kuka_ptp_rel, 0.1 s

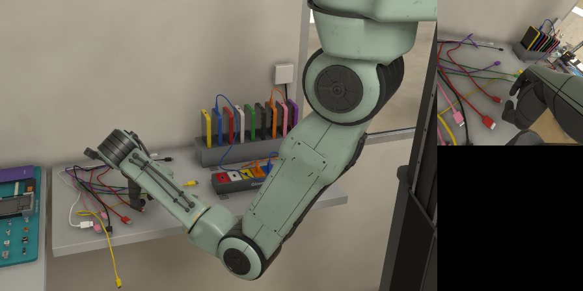R joints 34 17 100 -39 -107 78, 446 -393 880, 10 -6 -99, -57 -82 -1, 5, tips 23 39 129, 24 74 131, 8 52 90, -13 48 80. Torso joints 645. Camera 285 672 1612, -2 -88 -47, -100 2 -1

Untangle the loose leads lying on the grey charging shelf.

PTP_REL {A1 -0.04, A2 1.12, A3 -2.66, A4 0.25, A5 1.20, A6 1.04}
GRIP(5.7)
